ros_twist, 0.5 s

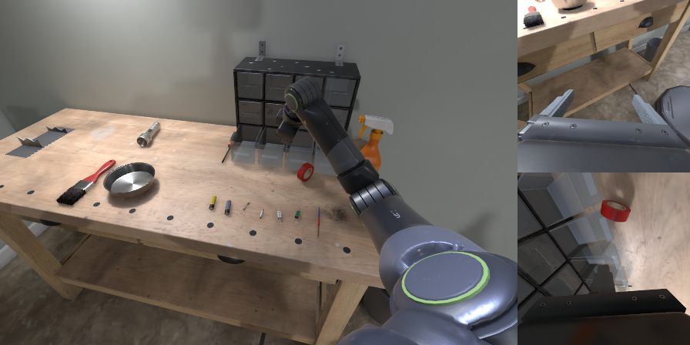R 633 -468 1022, 47 -21 -86, -42 80 -43, 0. L 607 329 842, 28 -77 -57, -96 -23 -16, 110. Camera 129 -46 1409, 66 -42 -62, -54 -84 0

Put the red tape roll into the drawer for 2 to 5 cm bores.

right_twist: {linear: {x: -0.025, y: -0.002, z: -0.014}, angular: {x: -0.14, y: 0.12, z: 0.28}}
right_gripper: {position: 0.011}
left_twist: {linear: {x: 0.000, y: 0.000, z: 0.000}, angular: {x: 0.00, y: 0.00, z: 0.00}}
left_gripper: {position: 0.110}
